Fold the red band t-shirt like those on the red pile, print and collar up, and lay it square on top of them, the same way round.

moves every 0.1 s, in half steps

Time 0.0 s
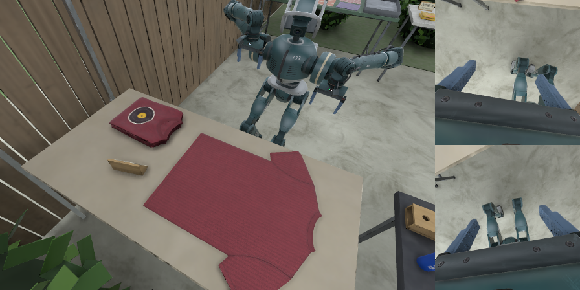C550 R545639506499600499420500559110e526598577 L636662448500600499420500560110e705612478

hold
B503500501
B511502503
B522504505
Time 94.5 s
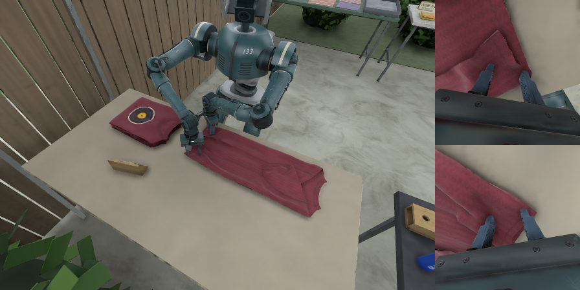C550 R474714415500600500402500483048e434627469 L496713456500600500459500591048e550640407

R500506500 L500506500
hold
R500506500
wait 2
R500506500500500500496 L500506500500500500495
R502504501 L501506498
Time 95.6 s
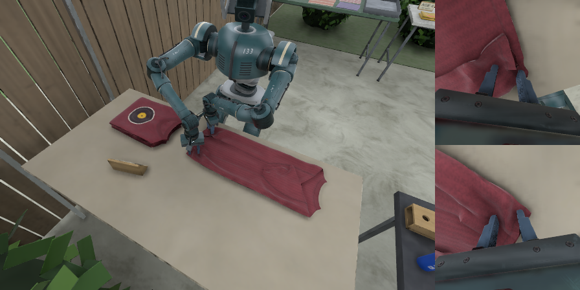C550 R475714415499600500401499483035e434627469 L496713456499600500459499591034e551641407

R505506503500500500494 L503506495498500499494
R506506501 L503504495
R504506500503500499495 L503506495501500498495
R505506503 L503506495
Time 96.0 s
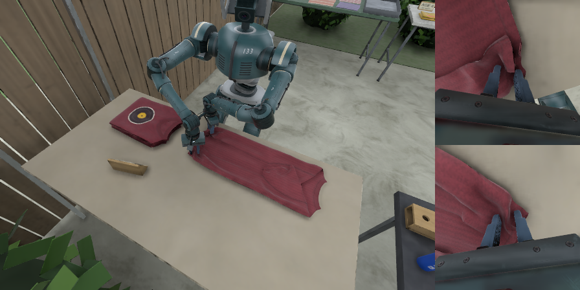C550 R475714415499600499401499483025e435627469 L496713455499600500459500591025e551640406

R505506503501500498495 L503506495500500500494
L503506493498500499500
R504506502500500500494 L505504494498500499495
hold
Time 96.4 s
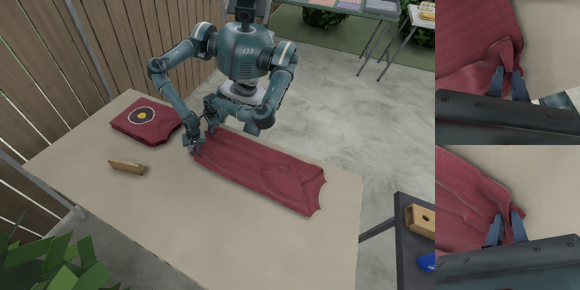C550 R476714415500600500401500483016e435627468 L497713454499600500459499591016e552640406

R504506502500498500495 L503506495500500500495
R505508503 L503506495
R504506502501500498497 L503506495499500497496
R505506503 L503506493
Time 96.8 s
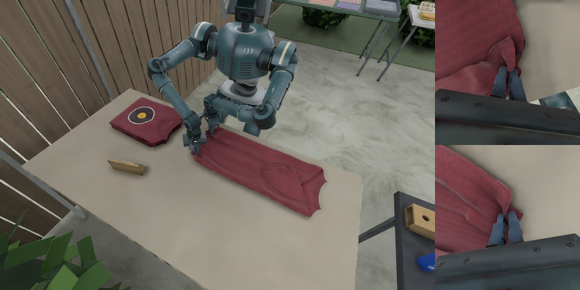C550 R477714415499600500402499482007e435627468 L497713454499600500459500591006e553640406

R504508502
R504506502 L503506495500500500500
hold
hold
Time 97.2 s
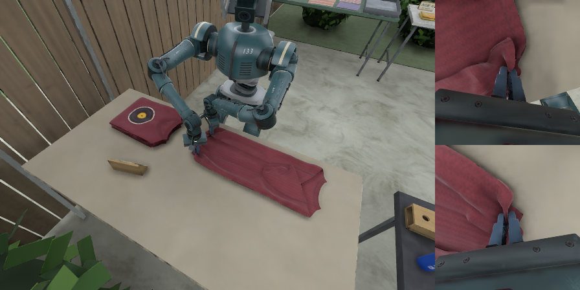C550 R478714415500600500402500483006e435627468 L497713453499600500460499591005e553640406

hold
hold
R502508501
hold
R502506501
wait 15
R502508501
hold
R502506501
hold
hold
hold
hold
hold
hold
hold
hold
hold
hold
R502508501
hold
hold
R502506501
hold
hold
hold
hold
hold
hold
hold
R500508500
hold
hold
R502506501 L503508499500500500495
hold
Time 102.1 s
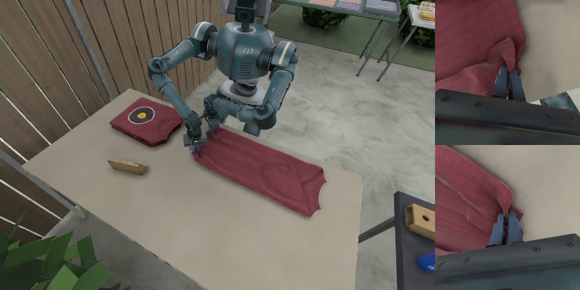C550 R478714415500600500402500483006e436627468 L497713453499600500460499591005e553640405

L504506497
R499506502500500500500 L502506496499500497500
hold
hold
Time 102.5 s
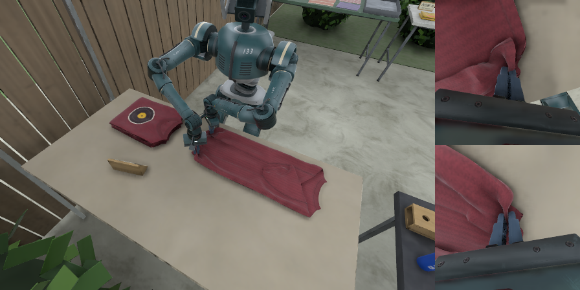C550 R478714415499600500402499483006e435627468 L497713453499600500460499591002e553640406

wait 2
R500496500 L503496499498498499500
R500484500503504499500 L504484500498496499500
R501472498501506498500 L504474502500496500500
R502466496500506500500 L504468502501494498500
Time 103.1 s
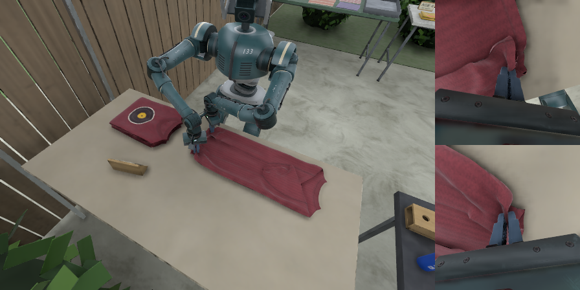C550 R478711415500600500401500485006e435625468 L498710453500600500458500591002e553639405

R503464495500508500500 L505466498501492498500
R505464494500510500500 L505466498500490500500
R505468494500510500500 L507468499500490500500
R506470492500510500500 L509472500500490500500
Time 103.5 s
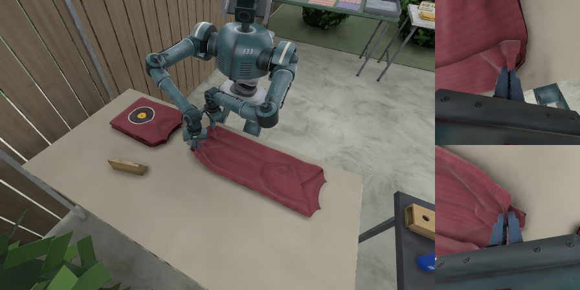C550 R478704414500600500400500491006e435621468 L499703453500600500452500588002e555635404

R508476493501508498500 L508478497500490500500
R505482494500506500500 L508482497498492499500
hold
R500498500500502500500
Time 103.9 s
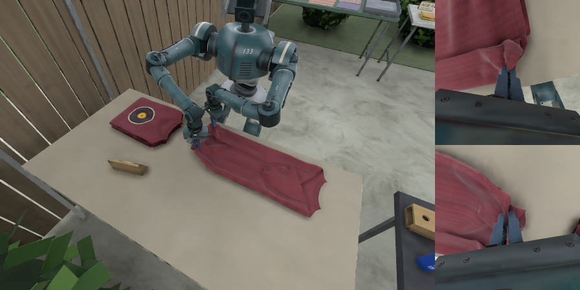C550 R480699413500600500400500497006e435619468 L501698452500600499447501585002e556634403

hold
R500500500
L500500500
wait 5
R504486497500506500500 L505484498502494501500
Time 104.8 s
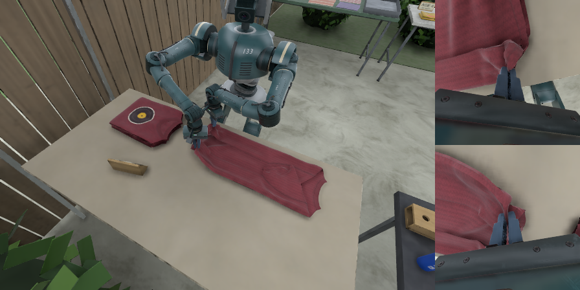C550 R480699413500600500400500498006e435620468 L501698452500600500447501585002e556634403

R510468493500510500500 L511468496502488501500
R516456490500514500500 L516458494500486500500e516472490
R519452487502518501500 L520452494500482500500
R523448484502520501500 L524448491500480500500
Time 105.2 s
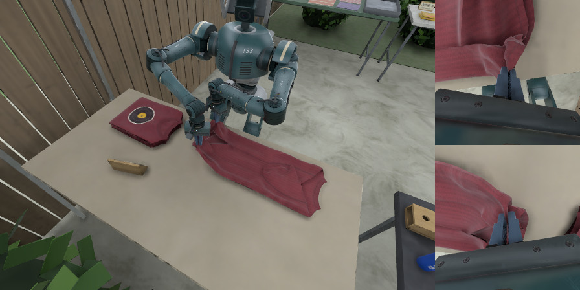C550 R483689410500600501400500510006e437615466 L505688451500600500437500577002e560628401

R525448483499522502500 L527446489501478498500
R526448481499524502500 L530446488500476500500
R529450480500524500500 L533450487500476500500
R531454481500522500500 L531456486501478498500
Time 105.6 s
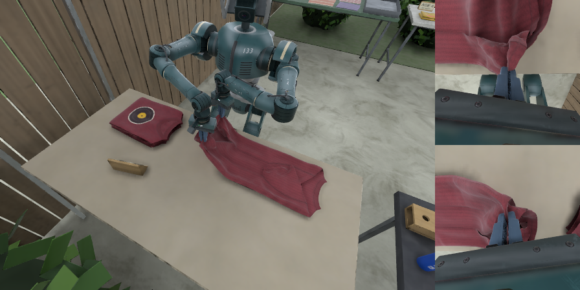C550 R490678406500600500404500527006e442610463 L512677448500600500424499565002e567623398

R530460483500520500495 L531460486501480498500
R527468484500518500500 L526468486500482500500
R524476487500514500500 L523476489500486500500
R512486493500508500500 L512486493500492500500
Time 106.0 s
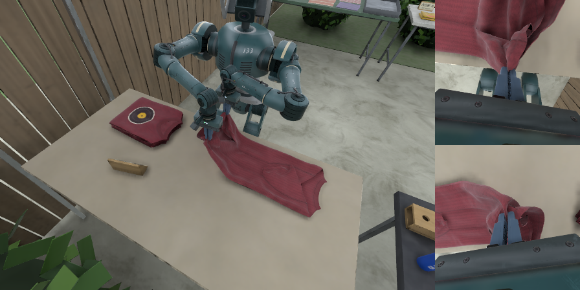C550 R495671403500600500408500539004e448606461 L517670445499600500417499556002e574619397

hold
hold
R500500500
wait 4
L502500501
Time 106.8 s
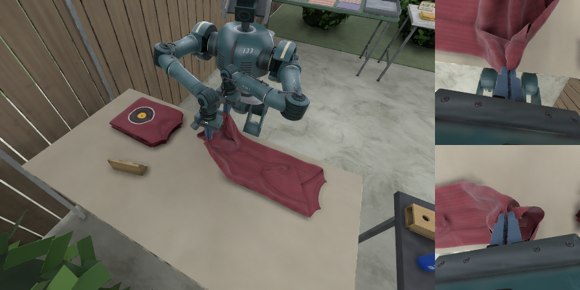C550 R495671403500600500408500539004e449606460 L517670445500600500417499555002e575619397

hold
R496502498 L499502502
R488508497500498500500 L495508511500502500500
R479516497500494500500 L492516518500506500500
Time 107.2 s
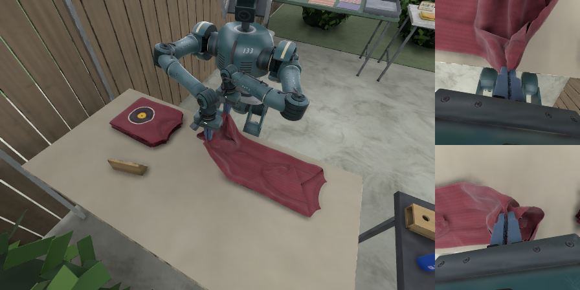C550 R494672402500600500408500538004e448607461 L517671446499600500417499556002e574619397

R473522496500490500500 L491522524500510500500
R469524495500488500500 L489524528500512500500
R468528494500488500500 L486528529500512500500
R467532496498488499500 L485532528500514500500
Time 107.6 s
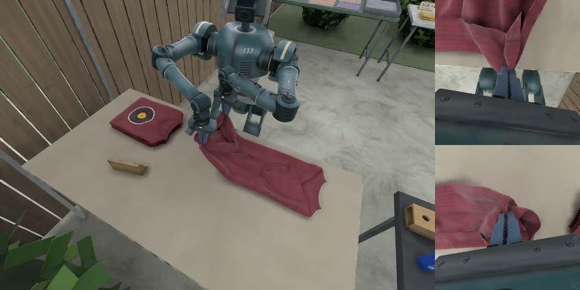C550 R489676402500600501405500531004e445610462 L515675451500600500421500562002e567622398

R468534498498486499500 L485534528500514500500
R470536499500484500500 L484536530500516500500
R470536499499484502500 L484538525500516500500e462512515
R471538502500484500500 L483538523500516500500e467516513
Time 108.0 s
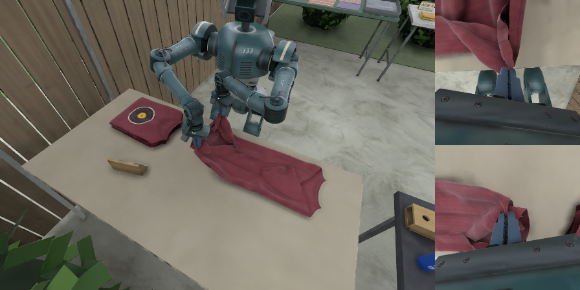C550 R482684401500600500402500520004e442615463 L511683458500600500429500570002e559626401

R472536503500484500500e489512506 L484536521500516500500e473520511
R475536502500484500500 L484536519500516500500
R481532502498484499500 L486532516500516500500
R482530505500486500500 L490530513500514500500
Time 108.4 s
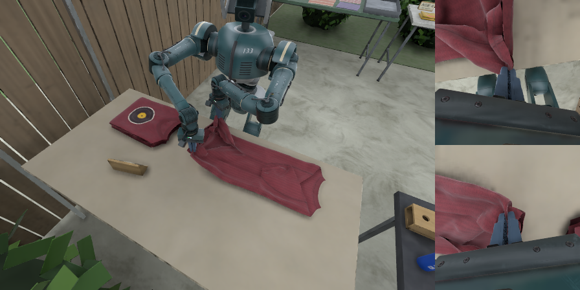C550 R475693402500600500400500507004e439618465 L507692463501600500439500579002e553631404

R485526504499490502500 L490526511499510502500
R490520502499492502500 L492520507502508501500
R495510502 L496510505
L500502500500502500500
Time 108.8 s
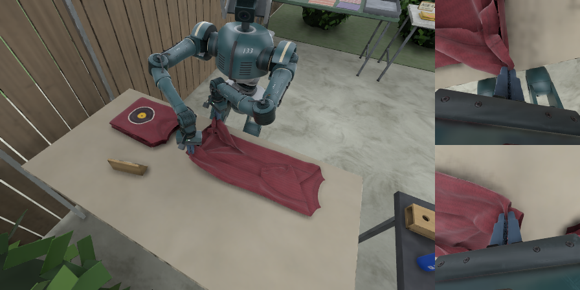C550 R473697403500600500400500501004e439620465 L506696464500600500444500583002e551633405

hold
hold
hold
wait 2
R506484496500504500500 L505486498504496497500
